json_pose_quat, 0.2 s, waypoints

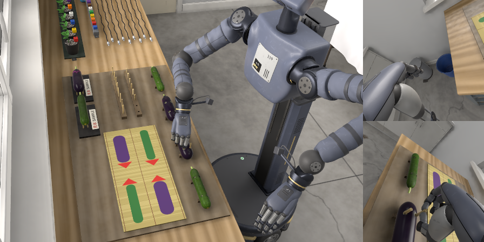R 473 28 842, 5 3 -100, 48 88 5, 0, tips 17 36 106, 19 54 108, 6 43 70, -10 40 62, -21 40 56. L 430 510 973, 0 0 -100, -97 -22 0, 96, tips 15 12 123, 21 -106 124, 4 -106 125, -13 -107 122, -28 -104 102. Base. Camera 1068 981 2042, -37 -62 -69, -88 46 6
{"right": {"position": [0.473, 0.028, 0.842], "rotation": [0.019, 0.247, 0.969, 0.020], "gripper": 0.000, "thumb": [0.017, 0.036, 0.106], "index": [0.019, 0.054, 0.108], "middle": [0.006, 0.043, 0.070], "ring": [-0.010, 0.040, 0.062], "little": [-0.021, 0.040, 0.056]}, "left": {"position": [0.430, 0.510, 0.973], "rotation": [0.001, -0.782, 0.623, 0.001], "gripper": 0.096, "thumb": [0.015, 0.012, 0.123], "index": [0.021, -0.106, 0.124], "middle": [0.004, -0.106, 0.125], "ring": [-0.013, -0.107, 0.122], "little": [-0.028, -0.104, 0.102]}, "base": [0.000, 0.000, 0.000]}

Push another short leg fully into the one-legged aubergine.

{"right": {"position": [0.473, 0.029, 0.839], "thumb": [0.020, 0.054, 0.095], "index": [0.023, 0.038, 0.096], "middle": [0.006, 0.043, 0.068], "ring": [-0.010, 0.041, 0.060], "little": [-0.021, 0.040, 0.055]}, "left": {"position": [0.430, 0.511, 0.973]}}
